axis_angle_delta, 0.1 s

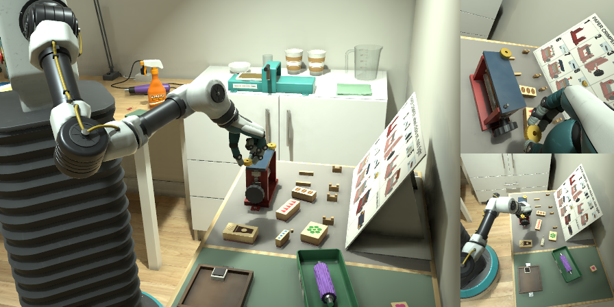R 406 -376 166, 0 0 -100, 100 2 0, 18, tips 15 30 124, 24 62 126, 5 63 125, -10 42 56, -22 42 51. Base. Camera -117 -1439 728, 37 83 -42, 90 -43 -4

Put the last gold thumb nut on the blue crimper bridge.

position: 2.1 3.0 0.1; rotation: 0.00 -0.01 1.00 10.0; gripper: 0.3; thumb: 0.2 2.0 -0.6; index: -0.2 -1.2 -0.4; middle: 0.0 -0.9 -0.4; ring: 0.0 0.0 0.0; little: 0.0 0.0 0.0
base: 0.0 0.0 0.0
